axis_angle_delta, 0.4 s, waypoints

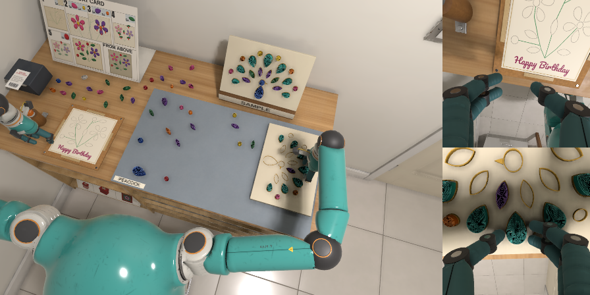R 446 -565 843, 0 1 -100, 99 -13 0, 33, tips 0 -25 145, 12 26 147, -12 24 146. L 393 384 912, 1 0 -100, 0 -100 0, 40, tips 0 29 145, 12 -28 147, -12 -28 147. Base. Camera 65 -296 1812, 40 5 -92, 14 -99 1

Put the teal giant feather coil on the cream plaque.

right position: -0.1 0.0 0.3; rotation: -0.01 0.89 0.45 0.1; gripper: 4.3; thumb: 0.0 -0.7 0.1; index: 0.0 0.0 0.0; middle: 0.0 0.6 0.1
left position: 0.0 0.0 0.0; gripper: 4.0; thumb: 0.0 0.0 0.0; index: 0.0 0.0 0.0; middle: 0.0 0.0 0.0
base: 0.0 0.0 0.0
